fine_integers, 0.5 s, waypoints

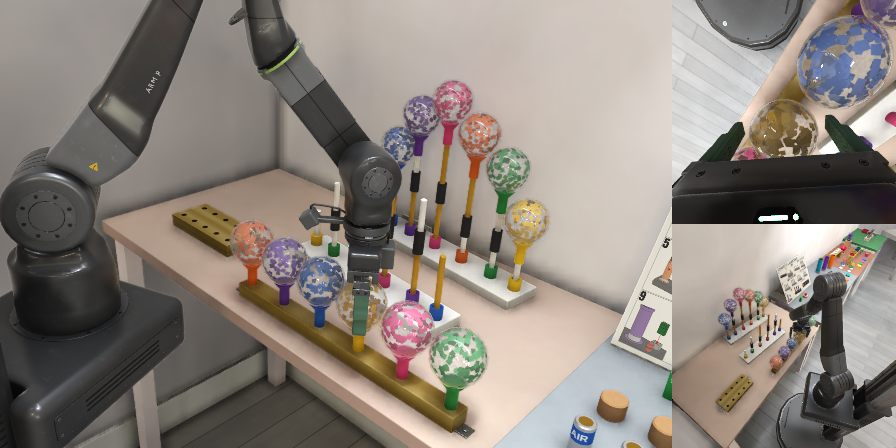R 280 -383 112, 0 0 -100, 94 34 0, 110. Base. Camera -518 -669 661, 83 35 -43, 41 -91 4
28035,-38334,11226,-17990,-25724,6,11000,0,0,0

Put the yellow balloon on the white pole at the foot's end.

28020,-38266,8882,-17984,-25713,20,11000,-7,-4,0
